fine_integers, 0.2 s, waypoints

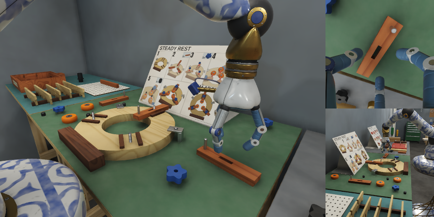R 516 -126 64, -2 2 -100, 100 -8 -2, 62, tips 0 -39 147, 34 19 146, -34 20 147. Base. Camera 159 -274 279, 65 67 -35, 71 -70 -1
51565,-12572,6417,-22875,-21110,60,6201,0,-3936,14680,3351,1946,14617,-3364,1953,14728,0,0,0

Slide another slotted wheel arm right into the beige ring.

51655,-12658,5093,-22916,-21334,-45,6180,0,-3949,14681,3356,1945,14611,-3355,1942,14729,28,0,4
